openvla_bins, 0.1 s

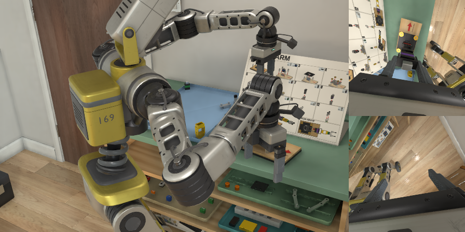R 218 121 1093, 6 88 46, 44 39 -81, 110. L 308 -128 1496, 6 88 46, -67 38 -64, 50. Base. Camera 876, -6 -88 -46

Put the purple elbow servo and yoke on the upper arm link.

128 128 128 128 128 128 255 128 130 130 128 128 128 87 128 128 128
